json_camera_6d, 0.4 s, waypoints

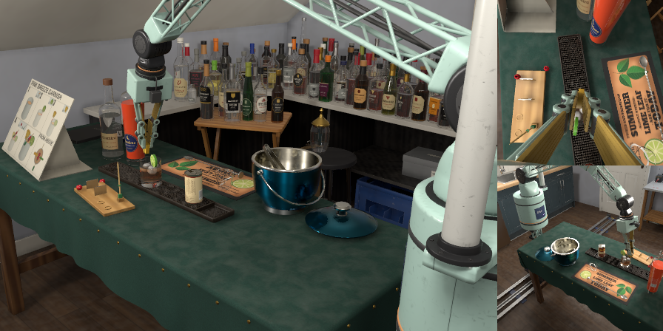R -332 -83 1794, -15 82 56, 86 -16 48, 11. Base. Camera 1470, 1 -94 -35
{"arm": {"position": [-0.332, -0.083, 1.794], "rotation": [-0.481, -0.554, 0.679, 0.863, -0.163, 0.479], "gripper": 0.011}, "base": [0.000, 0.000, 0.000]}

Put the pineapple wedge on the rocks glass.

{"arm": {"position": [-0.332, -0.079, 1.795], "rotation": [-0.482, -0.554, 0.679, 0.863, -0.166, 0.477], "gripper": 0.008}, "base": [0.000, 0.000, 0.000]}
